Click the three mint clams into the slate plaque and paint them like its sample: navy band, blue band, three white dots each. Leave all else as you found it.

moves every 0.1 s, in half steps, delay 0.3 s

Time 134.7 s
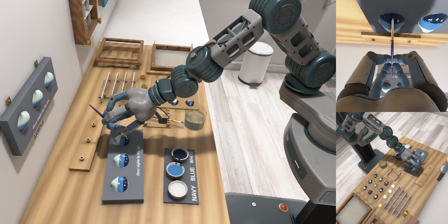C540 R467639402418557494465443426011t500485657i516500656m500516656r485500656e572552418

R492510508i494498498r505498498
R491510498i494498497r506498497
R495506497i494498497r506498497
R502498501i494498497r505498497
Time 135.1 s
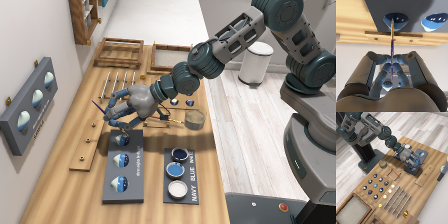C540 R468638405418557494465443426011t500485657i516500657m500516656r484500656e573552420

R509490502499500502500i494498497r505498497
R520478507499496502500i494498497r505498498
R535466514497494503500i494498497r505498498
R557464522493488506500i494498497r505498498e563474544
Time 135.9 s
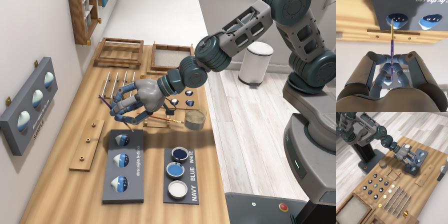C540 R475633407417555489471440426011t500485657i515500657m500516656r484500656e580548425

R596472543485476512500i494498497r505498497
R598476545485476512500i494498497r505498498
R599480547487476512500i494498497r505498498
R599486547488478509500i494498497r505498498
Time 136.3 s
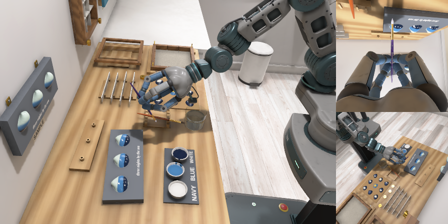C540 R495627416416546470488432428011t500485657i516500657m500516656r485500656e596544440

R599490547488480509500i494498497r505498498
R587494541490482509500i494498497r505498498
R569498534494486508500i494498497r505498498
R542502520i494498497r505498497
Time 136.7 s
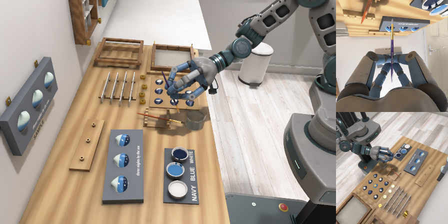C540 R517623425419536454504425434011t500485657i515500657m500516656r485500656e609546454

R519502508498496501500i494498497r505498497
Ri494498497r505498498
R498500501498498501500i494498497r505498498
Ri494498497r505498498
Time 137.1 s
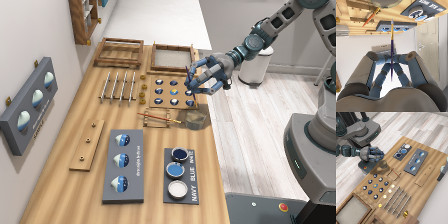C540 R532622432422530446514423438011t500485657i515500657m500516656r485500656e617550463

Ri494498497r505498498
R498510499i494498497r505498498e498510501
R496526499i494498497r505498498e493518504
R492544500i494498497r505498497
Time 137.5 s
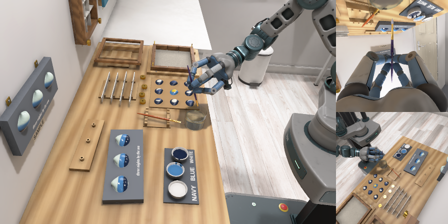C540 R532622432422529444514422439011t500485657i515500657m500516656r484500656e617550463

R487554499i494498497r505498497
R485554500i494498497r505498497
R489542499i494498497r505498498
R499524513i494498497r505498498
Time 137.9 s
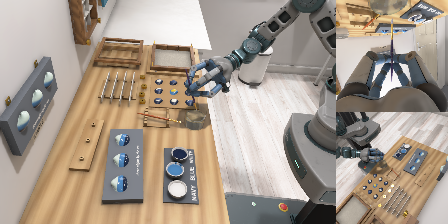C540 R531627432422529444515422439011t500485657i515500657m500516656r485500656e615555465

R512510532i494498497r505498498
R527500526i494498497r505498498
R536498495i494498497r505498498
R524500465i494498497r505498498
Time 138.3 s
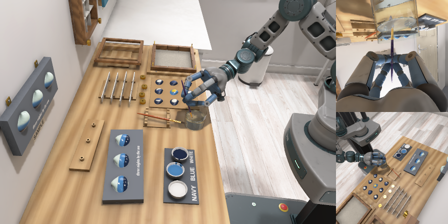C540 R529636433422529444515422439011t500485657i515500657m500516656r484500656e610562468

R501500448i494498497r505498498
R480500464i494498497r505498498
R465500493i494498497r505498497
R472500526i494498497r505498497
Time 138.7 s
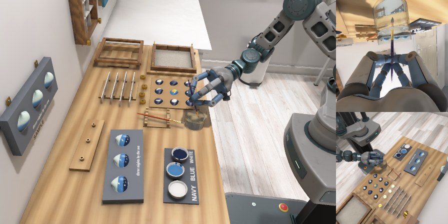C540 R535636433422529444515422439011t500485657i515500657m500516656r484500656e613561469

R490500548i494498497r505498497
R513500542i494498497m500496498r505498498
R532500519i494498497r505498498
R533500485i494498497r505498498
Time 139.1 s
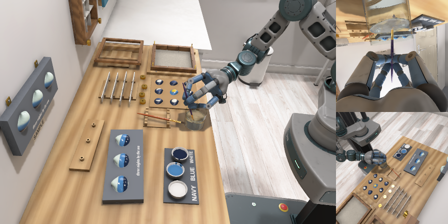C540 R530636430422529444515422439011t500485657i515500657m500516656r485500656e609562467

R519500456i494498497r505498498
R494500452i494498497r505498498
R472500470i494498497r505498498
R466500505i494498497r505498498
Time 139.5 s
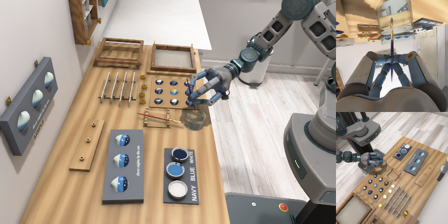C540 R535636435422529444514422439012t500485657i515500657m500516656r485500656e613562470

R475500538i494498497r505498498e501510512
R498500548i494498497r505498498
R523498540i494498497r505498498
R533498508i494498497r505498498
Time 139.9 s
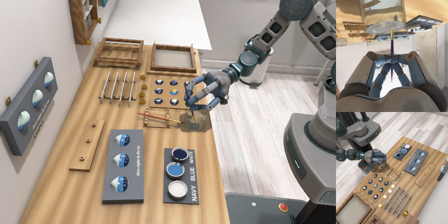C540 R531636429422529444515422439012t500485657i515500657m500516656r485500656e609561467

R532500471i494498497r505498497
R510500452i494498497r505498497
R484500455i494498497r505498497
R468502481i494498497r505498498
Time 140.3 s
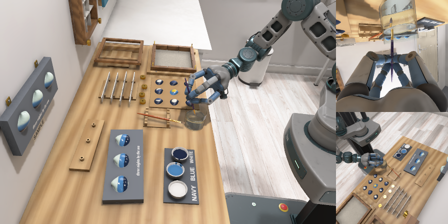C540 R532636437422529444514422439012t500485657i515500657m500516656r485500657e614562470

R465500517i494498497r505498498
R482500542i494498497r505498498
R507500550i494498497r505498498
R526498528i494498497r505498498
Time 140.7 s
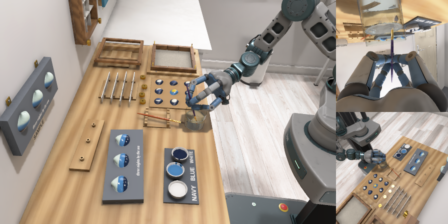C540 R532636428422529444515422439012t500485657i516500657m500516656r485500656e610561466

R536498495i494498497r505498498
R524500465i494498497r505498498
R503500450i494498497r505498498
R480502464i494498497r505498498
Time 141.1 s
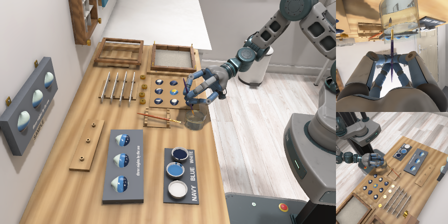C540 R532636436422529444515422439012t500485657i515500657m500516656r485500656e612562470

R465502493i494498497r505498497
R469500525i494498497r505498497
R488500549i494498497r505498497
R506490538i494498497r505498498
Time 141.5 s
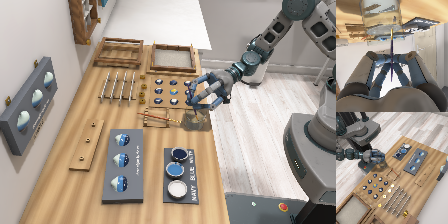C540 R533636428422529444514422439012t500485657i515500657m500516656r485500657e611561467

R512478507i494498497r505498498
R512460484i494498497r505498498
R511446480i494498497r505498498
R509444487i494498497r505498498
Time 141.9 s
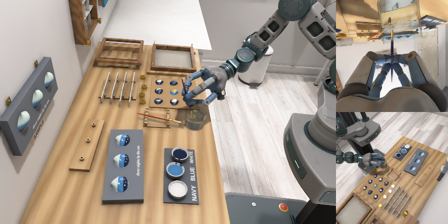C540 R530636435422529444515422440012t500485657i516500657m500516656r485500656e611562470

R502456493i494498497r505498498
R499474498i494498497r505498498
R498488501500500500500i494498497r505498498
Ri494498497r505498497
